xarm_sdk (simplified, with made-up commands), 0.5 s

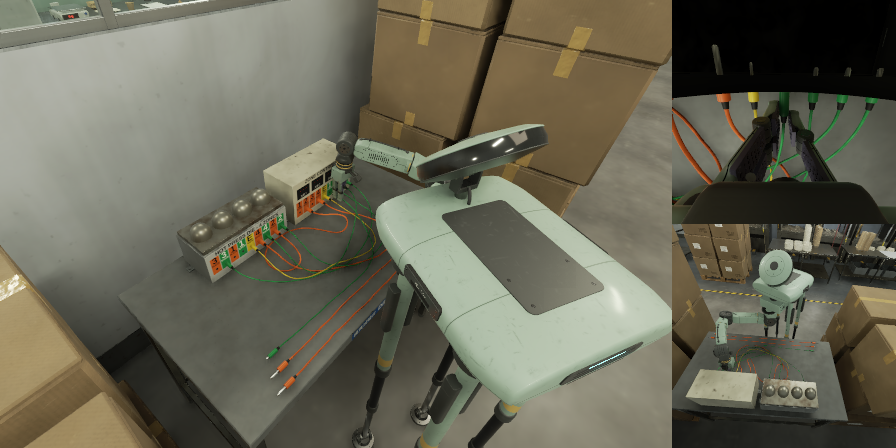R 756 39 63, 9 5 -100, 49 -87 0, 11. Base. Camera -331 499 952, 69 -28 -67, -36 -93 3
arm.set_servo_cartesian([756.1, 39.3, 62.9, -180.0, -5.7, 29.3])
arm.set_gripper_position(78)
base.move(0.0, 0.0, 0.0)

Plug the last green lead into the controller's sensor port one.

arm.set_servo_cartesian([771.7, 48.2, 63.5, -180.1, -9.8, 29.4])
arm.set_gripper_position(0)
